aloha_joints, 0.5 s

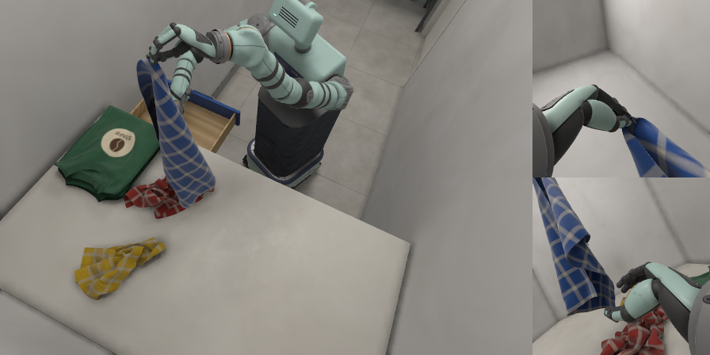R joints 75 45 -48 85 113 -5 31, 685 1 1002, 7 99 -11, 95 -3 31, 38, tips 13 14 104, 17 65 105, 4 64 105. L joints 133 31 -12 32 36 -46 20, 744 138 1474, 92 -17 -35, -34 6 -94, 0, tips 13 -35 105, 17 -42 105, 4 -40 104. Torso joints 133. Base. Camera 910 601 1898, -36 -28 -89, -76 65 10
[2.315, 0.541, -0.203, 0.551, 0.627, -0.800, 0.355, 0.00, 0.013, -0.035, 0.105, 0.017, -0.042, 0.105, 0.004, -0.040, 0.104, 1.309, 0.783, -0.839, 1.476, 1.970, -0.079, 0.548, 0.47, 0.013, 0.014, 0.104, 0.017, 0.065, 0.105, 0.004, 0.064, 0.105, 0.133, 0.000, 0.000, 0.000]

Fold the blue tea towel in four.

[2.314, 0.541, -0.203, 0.554, 0.626, -0.800, 0.357, 0.00, 0.019, -0.073, 0.080, 0.016, -0.020, 0.091, 0.004, -0.029, 0.097, 1.291, 0.563, -0.751, 1.305, 2.030, -0.026, 0.599, 0.47, 0.013, 0.015, 0.104, 0.017, 0.065, 0.105, 0.004, 0.065, 0.105, 0.133, 0.000, 0.000, 0.000]
